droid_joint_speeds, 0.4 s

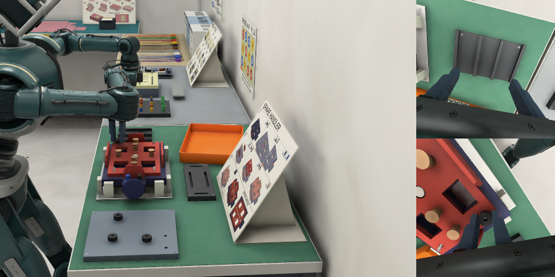R joints 82 -13 -91 88 83 -90 36, 308 156 78, 0 0 -100, -90 43 0, 22. L joints 83 87 -79 121 91 -93 33, 349 386 138, 1 0 -100, 2 100 0, 86. Torso joints 428. Base. Camera 427 -1732 763, 9 94 -34, 100 -9 2

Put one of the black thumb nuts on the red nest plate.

[-0.03, -0.01, 0.03, -0.01, -0.04, -0.04, 2.01, 1.00, 0.01, 0.00, 0.01, 0.00, 0.01, -0.01, 0.00, 0.22, -0.004, 0.000, 0.000, 0.000]
